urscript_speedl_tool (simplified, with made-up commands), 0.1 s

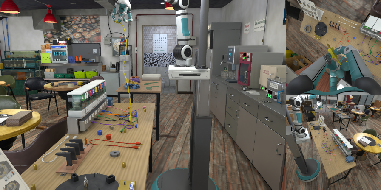R -151 -163 1412, -29 86 -42, 49 51 70, 39, tips 0 28 100, 13 -2 144, 16 22 108, -16 22 109, -13 -2 144. Base. Camera 1418, 0 21 98, 100 1 0

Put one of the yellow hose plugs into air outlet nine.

speedl(in_tool([0.183, 0.107, -0.115, 0.01, 0.18, 0.32]), a=5)
rq_move(193)
set_thumb([0.000, 0.000, 0.000])
set_index([0.000, 0.000, 0.000])
set_middle([0.000, 0.000, 0.000])
set_ring([0.000, 0.000, 0.000])
set_little([0.000, 0.000, 0.000])
set_base([0.000, 0.000, 0.00])
